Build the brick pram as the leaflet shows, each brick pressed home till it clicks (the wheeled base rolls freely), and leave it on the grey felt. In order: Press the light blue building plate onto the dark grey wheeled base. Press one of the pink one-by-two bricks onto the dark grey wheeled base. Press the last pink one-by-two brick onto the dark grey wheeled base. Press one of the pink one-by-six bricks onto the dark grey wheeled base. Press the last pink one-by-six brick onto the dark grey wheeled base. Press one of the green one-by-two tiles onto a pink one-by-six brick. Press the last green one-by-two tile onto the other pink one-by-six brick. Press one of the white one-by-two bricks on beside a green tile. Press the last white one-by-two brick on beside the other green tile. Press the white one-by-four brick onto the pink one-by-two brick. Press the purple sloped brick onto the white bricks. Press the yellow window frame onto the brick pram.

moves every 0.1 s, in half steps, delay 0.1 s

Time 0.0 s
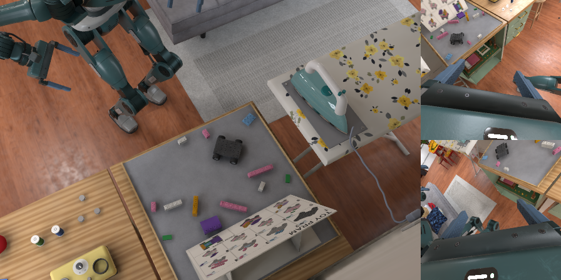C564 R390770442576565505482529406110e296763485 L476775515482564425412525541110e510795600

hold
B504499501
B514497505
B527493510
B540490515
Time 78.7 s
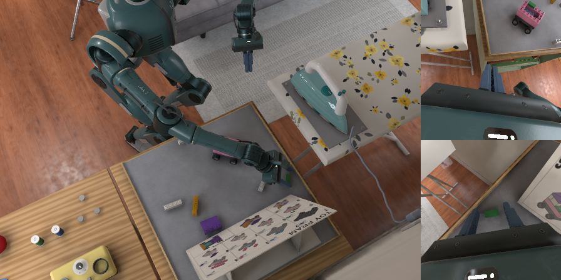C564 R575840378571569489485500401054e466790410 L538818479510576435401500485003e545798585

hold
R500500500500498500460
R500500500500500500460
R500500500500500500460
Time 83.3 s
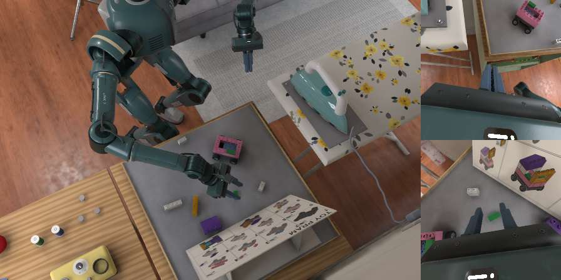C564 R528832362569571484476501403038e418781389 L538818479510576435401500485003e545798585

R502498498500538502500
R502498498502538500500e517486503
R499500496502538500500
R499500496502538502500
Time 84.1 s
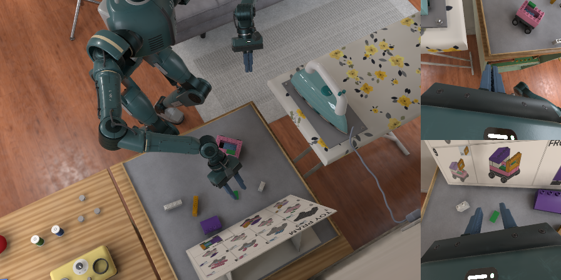C564 R527832360549572451428501430038e426776390 L538818479510576436401500485003e545798585

R498502498500538502500
R498504498500538502500
R498504500502538502500
R496504501500538502500
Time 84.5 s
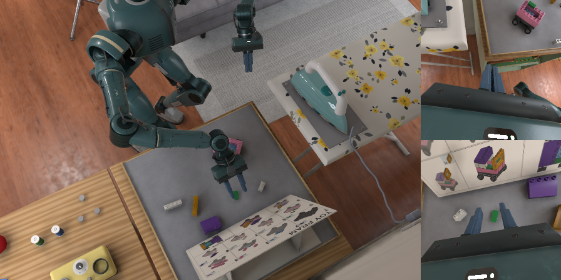C564 R527832360533573440412501453038e435775392 L538818479510576436401500485003e545798585

R496504501501538504500
R496504501500536502500
R496502501500534502500
R496502501500530502500
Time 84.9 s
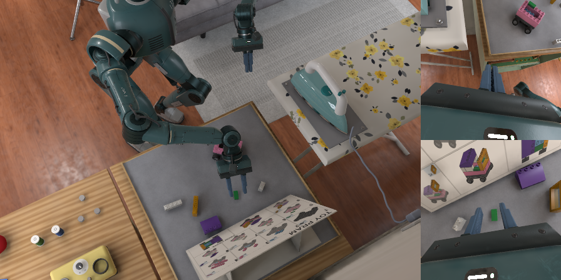C564 R526833360514574434402500479038e444776395 L538818479510576436401500485003e545798585

R498502502
R500502502500506500500
R500500500
hold
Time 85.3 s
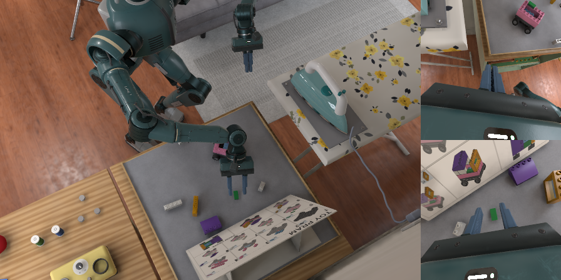C564 R526833361506574433400500490038e449777397 L538818479510576435401500485003e545798585

hold
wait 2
R498518498500498500500e496500499
R498536498
R498540498502498500500
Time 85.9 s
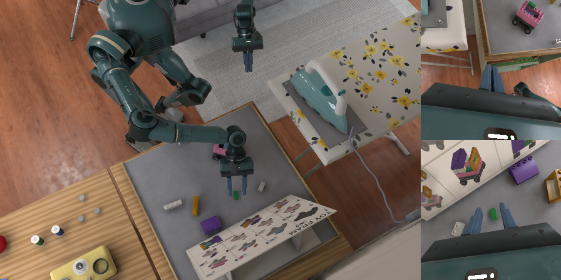C564 R525836360507574433401500489038e449777397 L538818479510576435401500485003e545798585

R500532500
R500516500
hold
hold
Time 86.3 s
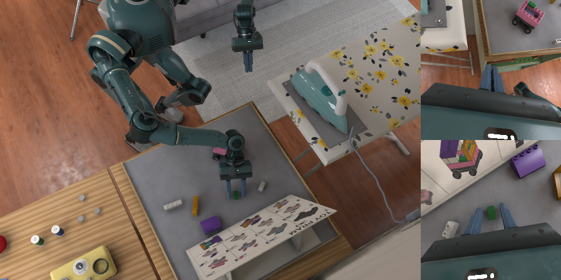C564 R525841360507575434401500489038e449780397 L538818479510576435401500485003e545798585

R498500500500500500462
hold
hold
hold
hold
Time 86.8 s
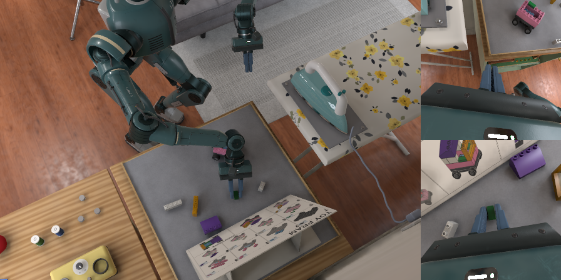C564 R525841360507575434401500489015e449780397 L538818479510576435401500485003e545797585

hold
hold
hold
R502466500
R501434504500496500500
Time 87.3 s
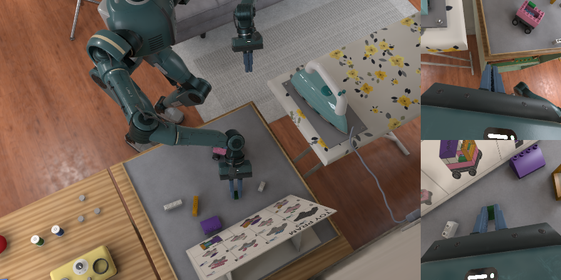C564 R525841360507575434401500489015e449780397 L538818479510576435401500485003e545797585

R500422518500488500500
R501432533498478500500
R501448545500468500500
R501468553500464500500
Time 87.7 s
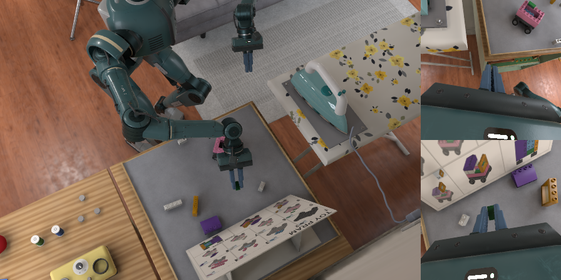C564 R525825365516574435403500477015e444773396 L538818479510576435401500485003e545797585

R502482555500464500500e463486490
R502492557500462500500e465488491
R500498557502462500500e465492491
R500498555502462500500
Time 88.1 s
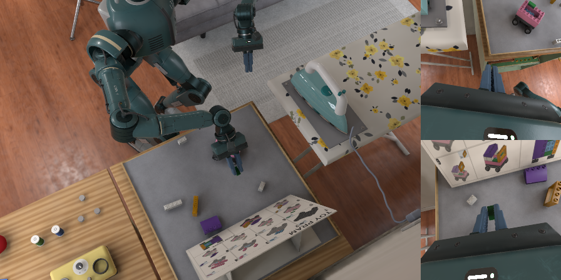C564 R525822377533574442413500451015e436770393 L538818479510576435401500485003e545798585

R500500557500462500500
R500500557500462500500
R500500557500464500500
R500498557500462500500
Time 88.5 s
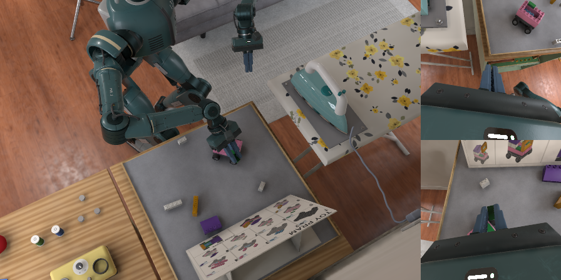C564 R525822390548574453430500428015e430770392 L538818479510576435401500485003e545798585

R500500559500462500500
R498500558502462500500
R498502558502462500500e481498498
R497504554500462500500
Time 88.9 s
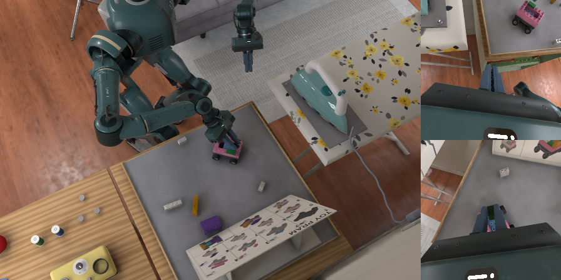C564 R525822402559574469453500412015e425770391 L538818479510576435401500485003e545798585

R499510543500468500500
R500516529502474500500
R501512512502484500500
R499504504
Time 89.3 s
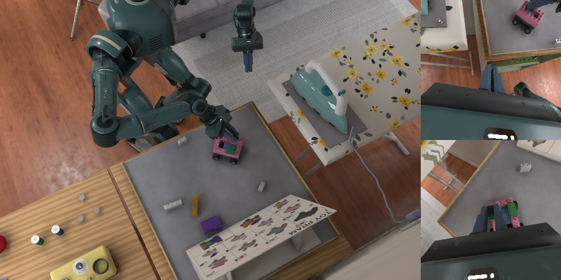C564 R525824410565574482474500404015e422771390 L538818479510576435401500485003e545798585

hold
hold
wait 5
R501510496498502500500
R501516494
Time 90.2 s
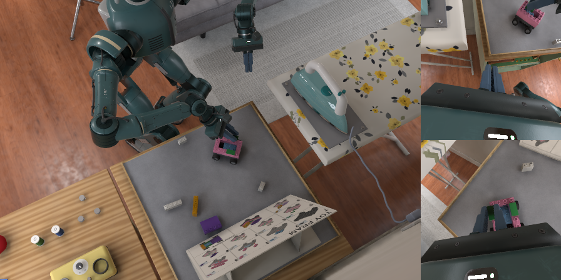C564 R525824411565574483474501403015e422772390 L538818479510576435401500485003e545798585

R501514496
hold
hold
hold
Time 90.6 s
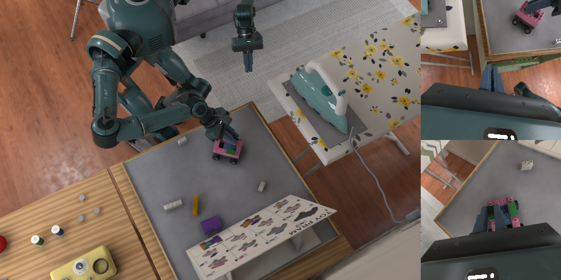C564 R525826410565574482474500404015e422773390 L538818479510576435401500485003e545798585

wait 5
R500502500
R500504500
R500508500502500502500
R500512502
R500514502
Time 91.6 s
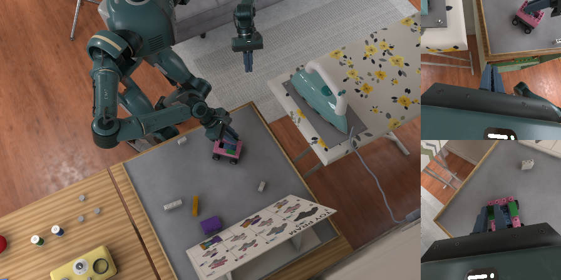C564 R525827410564574482474500404015e422773390 L538818479510576435401500485003e545798585

R500512500
R498516500500498502500
R498516500
R498516500500500502500
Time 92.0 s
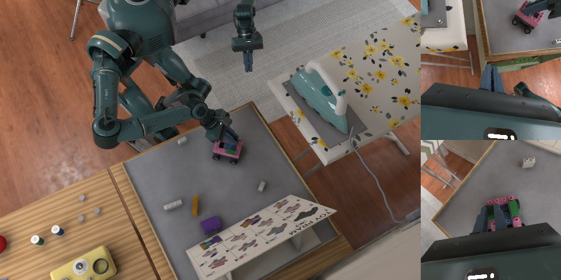C564 R525829410565574483474500403015e422774390 L538818479510576435401500485003e545798585

hold
hold
R498508502
R498502500501500504510
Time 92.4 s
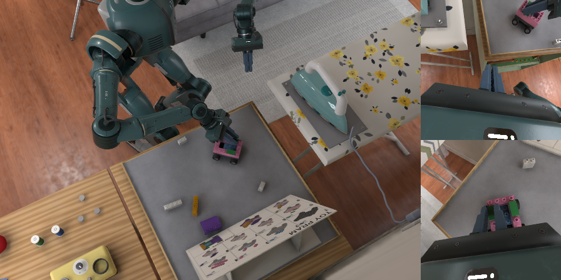C564 R526829410565574482474500403015e422774390 L538818479510576435401500485003e545798585

hold
R500498500
hold
hold
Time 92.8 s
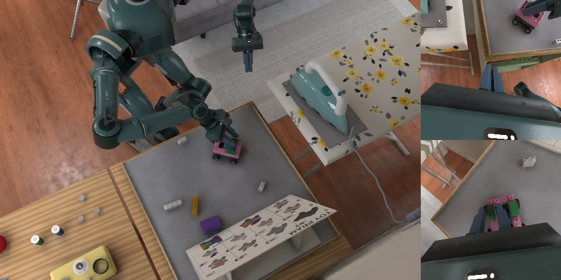C564 R525829410564575483474500403025e423774390 L538818479510576435401500485003e545798585

hold
R494472501500498500513e488482501
R482448502500492500500
R457462507500480502500
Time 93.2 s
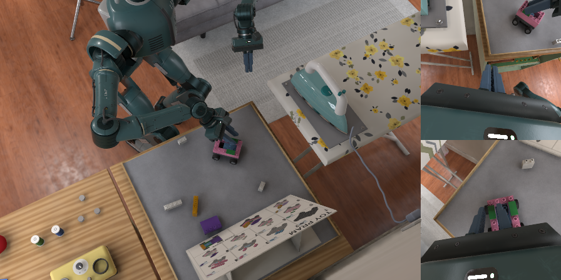C564 R524825410564575484476500403031e422772390 L538818479510576435401500485003e545798585

R432494508501470504500
R422510509500464502500
R421512511500464502500
R419512511501464504500
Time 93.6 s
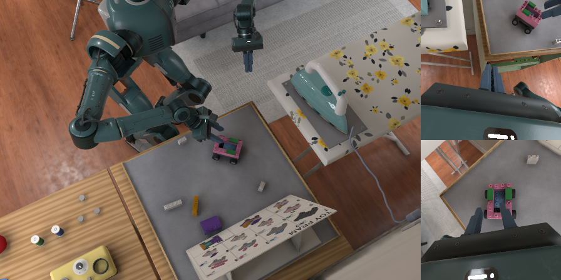C564 R510823412565576498498500400038e406774389 L538818479510576435401500485003e545798585

R419512511499462504500
R419512511498462502500
R419514511501464504500
R421516511501464504500
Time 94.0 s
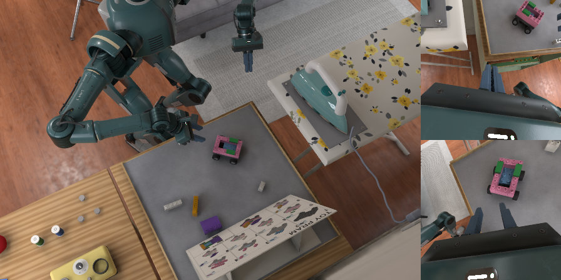C564 R492826414562577515525499403038e386781393 L538818479510576435401500485003e545798585

R426518510501464504500
R444524508501468504500
R466526505498474502500
R484520501498486502500
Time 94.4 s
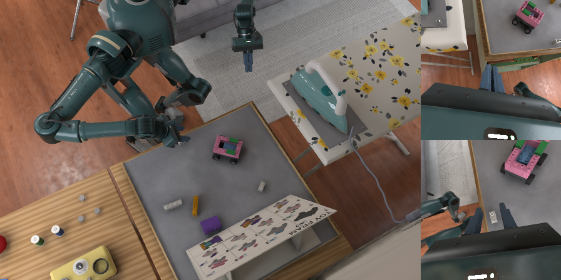C564 R479830416555578530547500412038e374786399 L538818479510576435401500485003e545798585

R494508499500496502500
hold
hold
hold
R497520497500496500500
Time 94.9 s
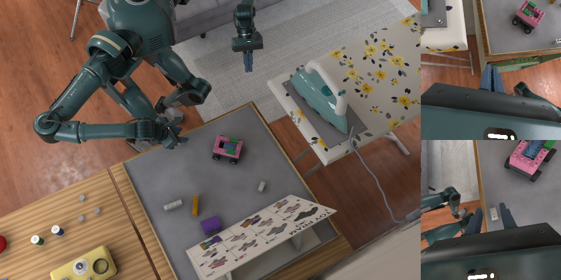C564 R477832416553579532551500414038e373786400 L538818479510576435401500485003e545798585

R495538495498494500500
R495544497
R498536498
R500522500
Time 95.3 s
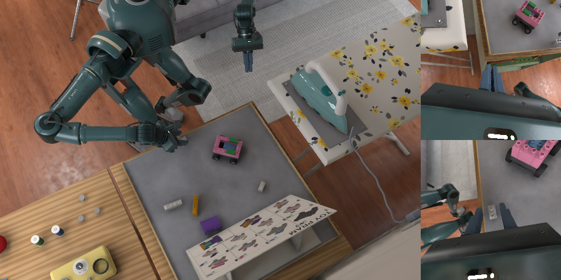C564 R476838416552579532553500415038e373786399 L538818479510576435401500485003e545798585

hold
hold
R498500500500500500462
hold
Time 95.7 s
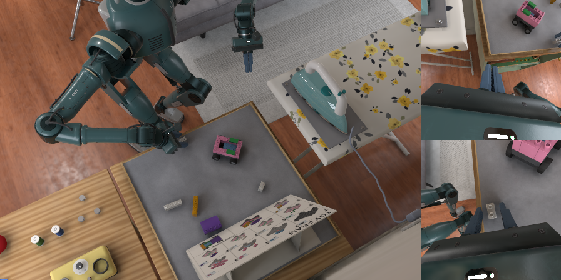C564 R477841416552579532553500415038e374786399 L538818479510576435401500485003e545798585

R500500500
hold
hold
hold
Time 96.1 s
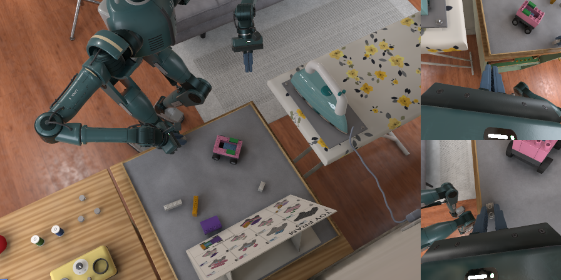C564 R476841416552579532553500415015e374786399 L538818479510576435401500485003e545798585

hold
hold
R500470500
R503440497
R515426493500508500500
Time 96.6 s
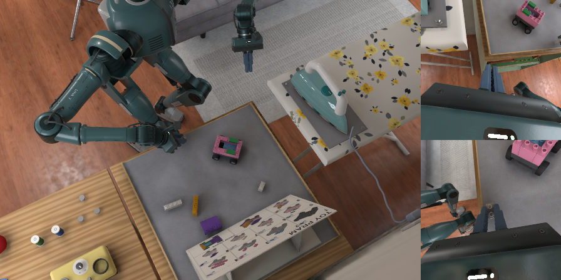C564 R476836416552579532553500415015e373786399 L538818479510576435401500485003e545798585

R530430487500518500500
R546446484500526500500
R557464480500532500500
R562480476502534498500
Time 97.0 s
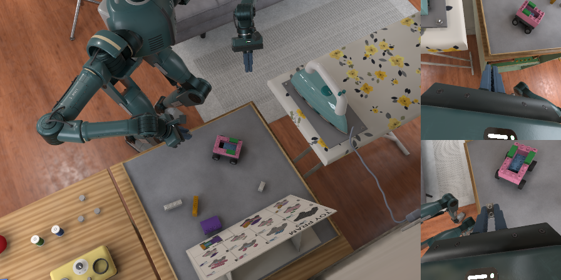C564 R484823413556579524540500408015e377784397 L538818479510576435401500485003e545798585

R560490475500534498500e545476482
R560496475500536500500e554470482
R560498475500536500500
R558500475500536498500
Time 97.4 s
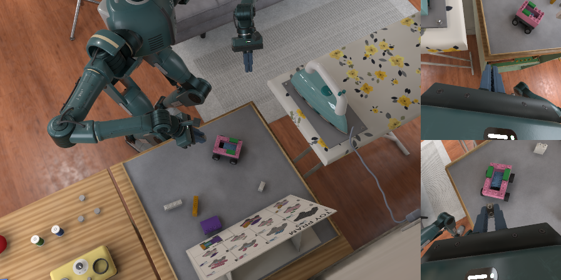C564 R497821408560579510515500401015e388779393 L538818479510576436401500485003e545797585

R556500476500536498500
R554502476500536500500
R550504477500534500500
R539508481500530500500
